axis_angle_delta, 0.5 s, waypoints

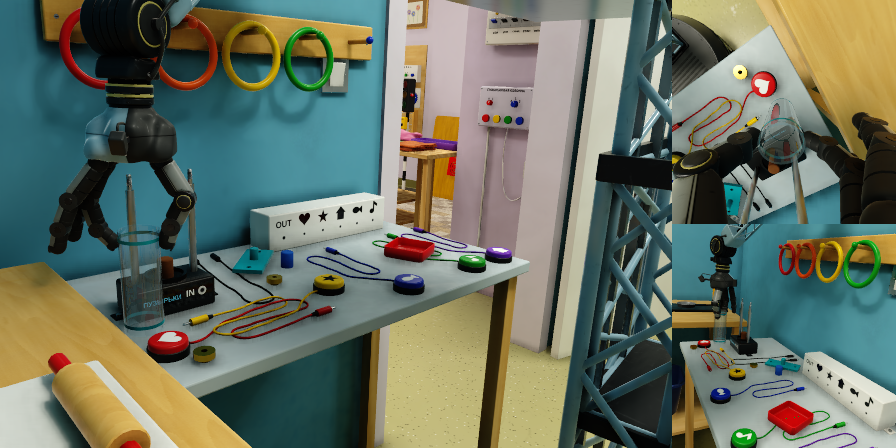R 481 428 154, 1 1 -100, 67 74 2, 50, tips 0 -41 176, 30 95 176, 0 32 178, -30 94 177. Camera -216 812 370, 63 -73 -25, -75 -66 3

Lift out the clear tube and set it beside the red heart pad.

position: 0.0 0.0 -1.3; rotation: 0.56 -0.60 -0.57 0.4; gripper: 3.5; thumb: 0.0 0.3 -0.1; index: 0.0 0.1 0.0; middle: 0.0 -0.5 -0.1; ring: 0.0 0.0 0.0
